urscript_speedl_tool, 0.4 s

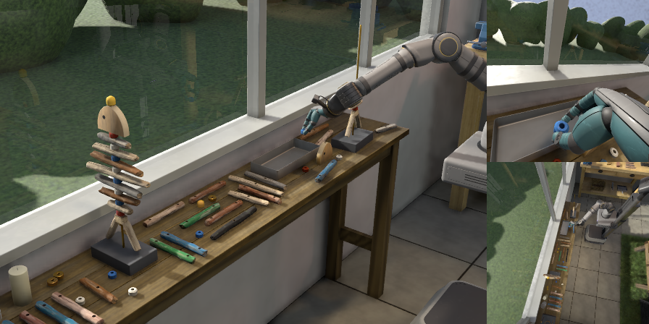R 197 806 1978, -53 85 -3, -6 0 100, 8, tips 13 25 104, 13 53 105, 6 37 54. Base. Camera 957, 0 42 91, 100 0 0

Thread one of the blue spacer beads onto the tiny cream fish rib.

speedl(in_tool([0.015, 0.120, -0.198, -0.19, 0.01, 0.31]), a=5)
rq_move(255)
set_thumb([0.000, 0.000, 0.000])
set_index([0.000, 0.000, 0.000])
set_middle([0.000, 0.000, 0.000])
set_base([0.000, 0.000, 0.000])
